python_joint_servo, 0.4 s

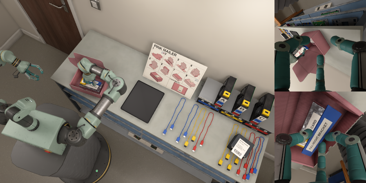R joints 95 24 -98 101 -117 100 49, 481 -74 115, 0 0 -100, -100 5 0, 25, tips 0 -27 147, 14 12 143, -12 12 144. L joints 50 77 -48 106 -83 92 82, 393 304 159, -4 -71 -70, 4 70 -71, 50, tips 0 33 147, 28 -16 146, -28 -16 146. Torso joints 394. Base. Camera -84 -607 1492, 39 13 -91, 30 -95 0
right.servo_j([1.665, 0.414, -1.719, 1.764, -2.042, 1.742, 0.851])
right.gripper.move(0.025)
right.move_thumb(0.000, -0.027, 0.147)
right.move_index(0.014, 0.012, 0.143)
right.move_middle(-0.012, 0.012, 0.144)
left.servo_j([0.875, 1.336, -0.837, 1.856, -1.446, 1.611, 1.440])
left.gripper.move(0.050)
left.move_thumb(0.000, 0.033, 0.147)
left.move_index(0.028, -0.016, 0.146)
left.move_middle(-0.028, -0.016, 0.146)
torso.move(0.394)
base.move(0.000, 0.000, 0.000)

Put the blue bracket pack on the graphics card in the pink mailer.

right.servo_j([1.534, 0.408, -1.768, 1.737, -2.131, 1.639, 0.886])
right.gripper.move(0.010)
right.move_thumb(0.000, -0.013, 0.142)
right.move_index(0.012, 0.005, 0.141)
right.move_middle(-0.009, 0.000, 0.140)
left.servo_j([0.875, 1.337, -0.837, 1.857, -1.445, 1.610, 1.440])
left.move_index(0.029, -0.017, 0.146)
left.move_middle(-0.029, -0.016, 0.146)
